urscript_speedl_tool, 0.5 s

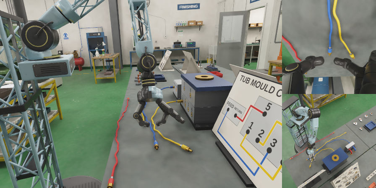R 34 371 711, 5 94 -34, 100 -6 0, 26, tips 0 -26 158, 30 125 157, 0 24 160, -30 125 157. Camera 457, -2 30 95, 100 5 0

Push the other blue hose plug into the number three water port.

speedl(in_tool([-0.009, 0.010, 0.110, -0.01, 0.00, -0.04]), a=5)
rq_move(210)
set_thumb([0.000, 0.000, 0.000])
set_index([0.000, 0.000, 0.000])
set_middle([0.000, 0.000, 0.000])
set_ring([0.000, 0.000, 0.000])
